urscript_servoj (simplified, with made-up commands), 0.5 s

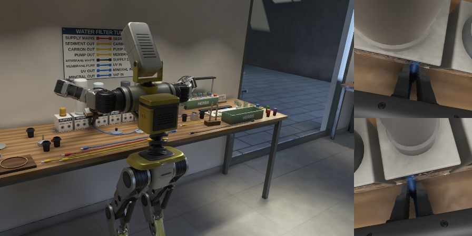R joints 90 52 -110 97 -118 51 -121, 552 -270 40, 48 0 -88, -1 -100 -1, 13. L joints 93 22 -115 88 -116 56 -102, 563 79 40, 47 -2 -88, -2 -100 1, 13. Torso joints 377. Base. Camera -1235 821 727, 74 -59 -31, -61 -79 7
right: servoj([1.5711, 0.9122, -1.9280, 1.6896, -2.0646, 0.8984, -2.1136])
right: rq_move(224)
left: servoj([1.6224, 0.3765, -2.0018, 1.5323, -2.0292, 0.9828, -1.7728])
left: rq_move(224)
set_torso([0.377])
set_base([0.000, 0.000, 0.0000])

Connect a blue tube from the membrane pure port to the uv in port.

right: servoj([1.5704, 0.9122, -1.9279, 1.6886, -2.0645, 0.8977, -2.1144])
right: rq_move(199)
left: rq_move(198)
